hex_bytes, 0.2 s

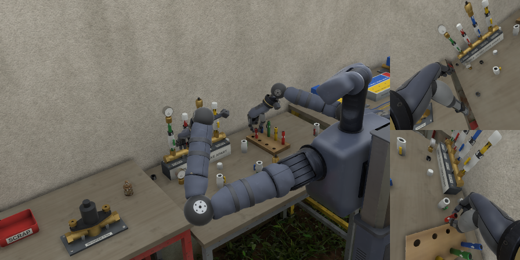R 210 1067 1791, 0 100 0, -100 0 6, 2, tips 15 35 124, 16 60 125, 7 44 67, -10 40 59, -21 40 53. L -69 888 1361, 0 100 0, 53 0 -85, 96, tips 15 12 123, 21 -106 124, 4 -106 125, -13 -107 122, -28 -104 102. Base. Camera 1173, -4 50 86, 100 8 0

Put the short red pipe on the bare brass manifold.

A407AF7907E880F807FFA8008008008008008008018017EF8008008007FE8057F2800800800800800800000800800800800800800800800800800800800800800800800800800
